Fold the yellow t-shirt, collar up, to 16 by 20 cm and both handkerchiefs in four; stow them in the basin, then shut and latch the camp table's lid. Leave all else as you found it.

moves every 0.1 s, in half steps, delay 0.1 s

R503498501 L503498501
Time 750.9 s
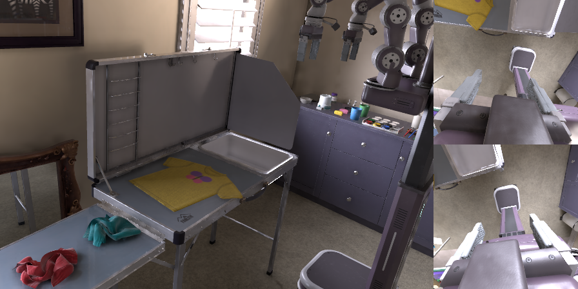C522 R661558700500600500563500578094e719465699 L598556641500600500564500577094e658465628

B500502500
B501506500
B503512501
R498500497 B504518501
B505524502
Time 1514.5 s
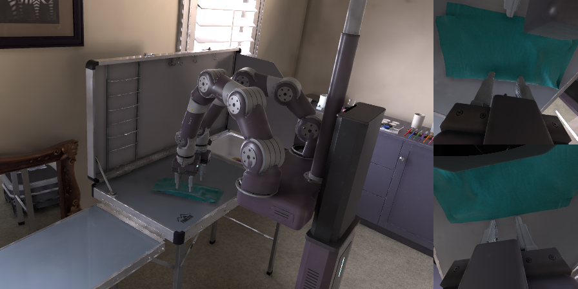C522 R500691621500600500403501523037e537578609 L491691593504599513597500474045e508572560

R502514499 L502512499
hold
L502498499
hold
hold
hold
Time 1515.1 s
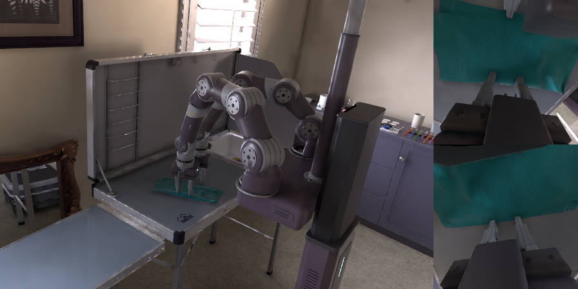C522 R500694621500600500403500523037e537579609 L491693593504599514597500474042e507574560

L502502499
R501500502 L502506499
R502502503 L500508500
R502502503500498500500 L502510499
hold
hold
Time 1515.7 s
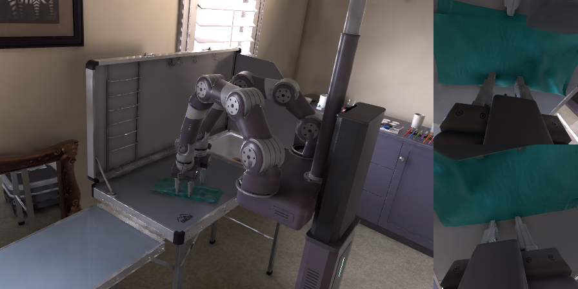C522 R500694622500600500403500522037e537580610 L491696593504599513597500474042e507575561

L502498499500502500500
hold
hold
R502500499
R502502499 L502502499
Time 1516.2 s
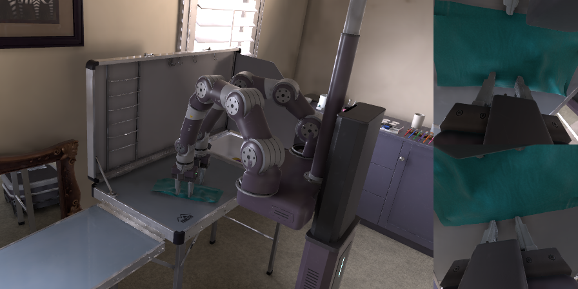C522 R500695622500600500403500522037e536580610 L491696593504599513596500473042e507576561

R502504499
R502504499 L502502499
R502504499 L501502502
R502506499 L501504502
hold
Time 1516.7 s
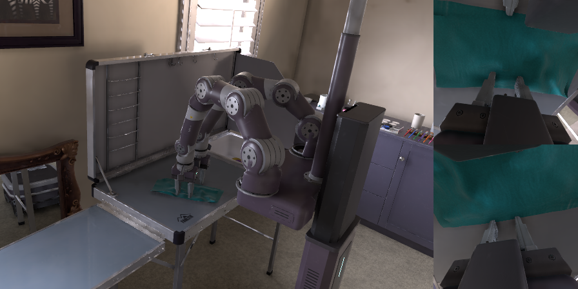C522 R499695622500600500403500522037e536581610 L491696593504599513596500473042e507576561

R502504499
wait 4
L502504499
hold
R502506499500500500490 L502504499500500500490
R502506499500500500490 L502504499500500500490
R504504499
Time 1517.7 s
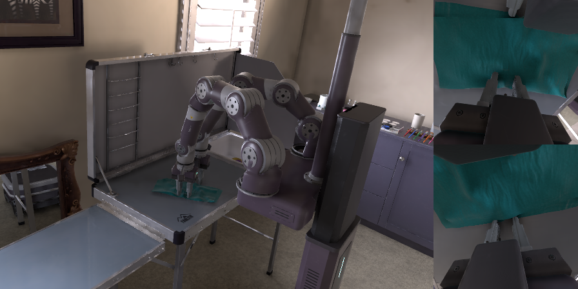C522 R499695622500600500403500522028e536581610 L491696593503599513596501473032e507576561

hold
R504506499502500499493 L502504499499498498490
L502504499499500498490
hold
L502504499500500500503
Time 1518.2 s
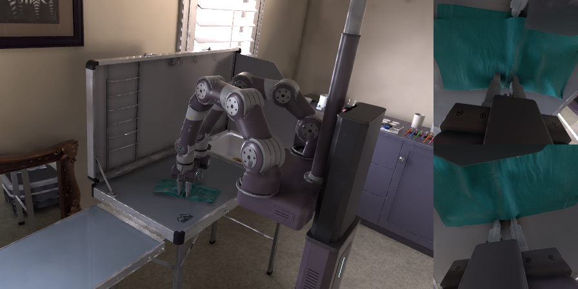C522 R499695622500600500403500522021e536581610 L491696593503599513596500473022e507577562

R503504498500500500492 L503504498500500500493
L502504499502500499490
hold
R503506501
R503506501500500500495 L501504497500500500492
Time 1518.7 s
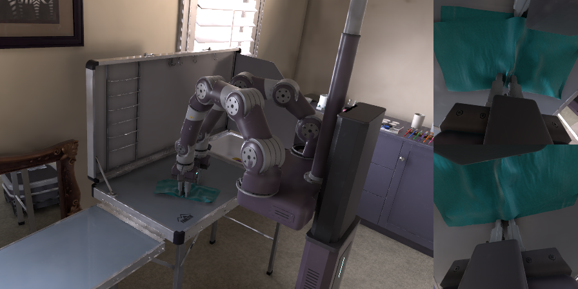C522 R499695622500600500403500522013e536581610 L491696593504599514596500473015e507577561

L501504497500500500492
L503504498500500500504
hold
R504504499502500499495 L501504497499500498495
hold
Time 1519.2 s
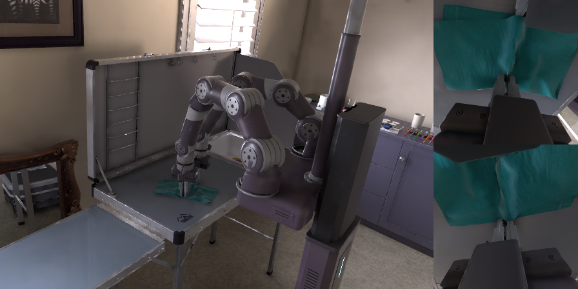C522 R499695622499600500403499523001e536581610 L491696593504599514596500473003e507577561

hold
hold
R503506501
L503504498500500500490
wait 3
R503500498 L503498498
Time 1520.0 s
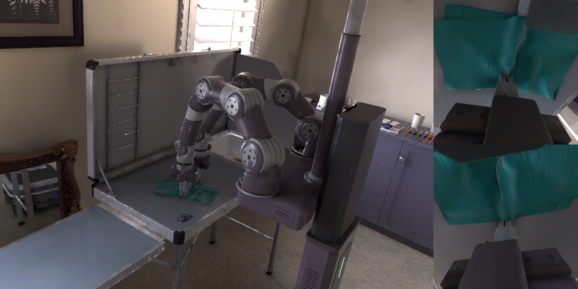C522 R499695622500600500403500523001e536581610 L491696593504599514596500473002e507577561

R503494498 L502492496
R502484499 L501482497
R502474499 L502476499
R502470499500500500500 L503474498
R502474499 L502474499
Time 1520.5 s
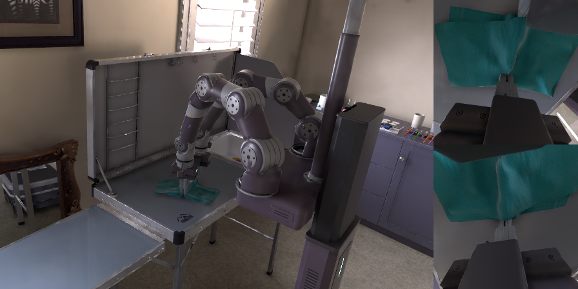C522 R500691621500600500403500523001e538577609 L491692593504599514596500473002e508573560

R500474500 L500472500498500501500
R500476500 L502474499
R502480499 L502480499
R502484499 L502484499
R502490499
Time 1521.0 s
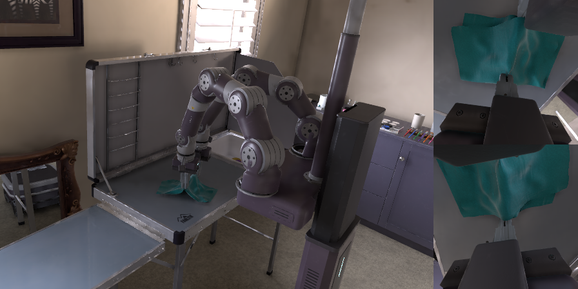C522 R500685621500600500403500523001e539573609 L491686593504599513596500473002e509568559

hold
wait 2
L502498499
R502496499 L502496499
R502486499500502500500 L502486499500502500500
R502472499500506500500 L502472499500504500500
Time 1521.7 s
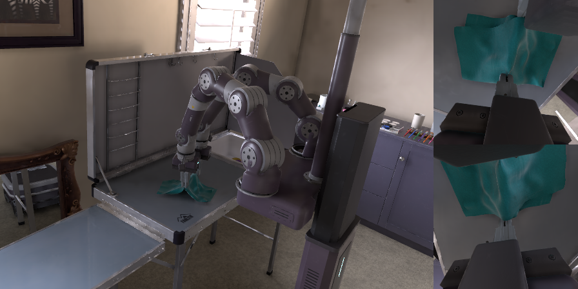C522 R500684621500600500403500523001e540572608 L491686593504599513596500473002e509567558

R503456498498510501500 L503458498500504500500
R505448497498512501500 L503450498500506500500
R506446498499512498500 L505448497500508500500
R506444498499510498500 L504446499500508500500
R513444498500510500500 L509444499500510500500
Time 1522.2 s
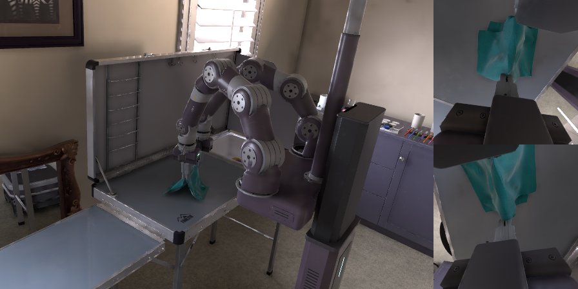C522 R500672621500600499405500532001e545562607 L491673593504599513595500468002e513558553

R522444497500510500500 L514444500500510500500
R530450494499510498500 L520452501500510500500
R534460493499510498500 L523460501500510500500
R540474494500510500500 L529474500499510498500
R544486494500510500500 L533486499499510498500
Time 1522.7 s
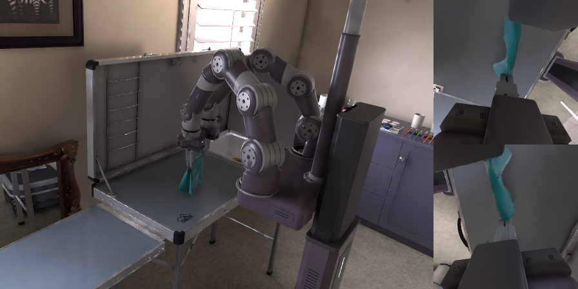C522 R507659620499600499409500541001e554552605 L496661593505599513591501459002e519550549

R550492492499510498500 L539492497500510500500
R555492491499510498500 L547494497500510500500
R561492490500510500500 L553494495500510500500
R561494490500510500500 L553494495502510499500
R560496488501508497500 L551496494502508499500
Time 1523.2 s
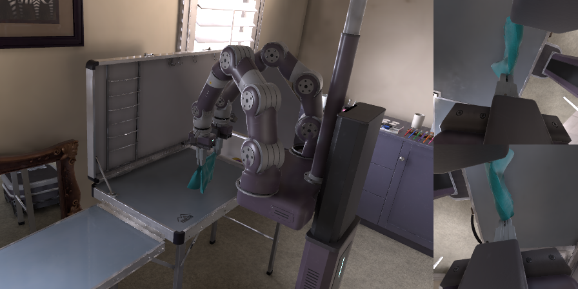C522 R522657618498600499413499549001e564546603 L508659593506599512587501451002e526547548

R558498489501506497500 L550498495499508498500
R555498491500506500500 L550500495499508498500
R555498491500506500500 L550500495500506500500
R555498489499506498500 L550500495500506500500
R554500487499506498500 L549500493500506500500
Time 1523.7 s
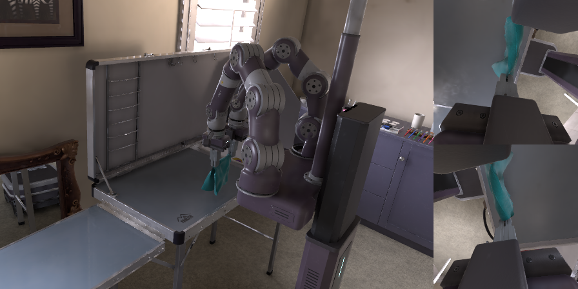C522 R537657616498600499416499555001e573542601 L521659591507599512584501445002e533545547

R545500491 L542500493
R533500495502504499500 L531500496501504497500
R518500495 L517500496
hold
hold
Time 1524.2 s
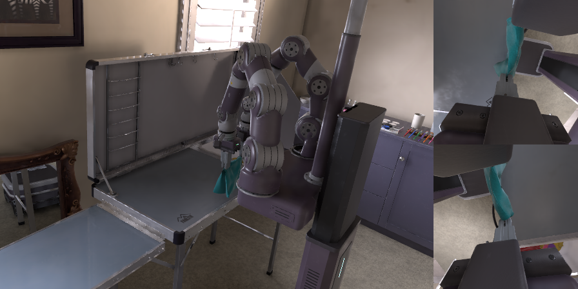C522 R546658614499600499418499558001e577540600 L529660590508599511582500442002e536544547

hold
hold
L502498499
hold
hold
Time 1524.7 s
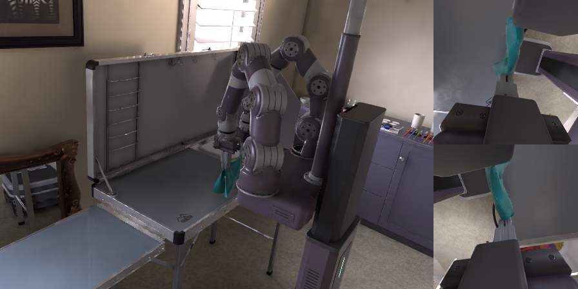C522 R546658614499600499418500558001e576540600 L529660590508599511582500442002e536544547

hold
hold
hold
hold
hold
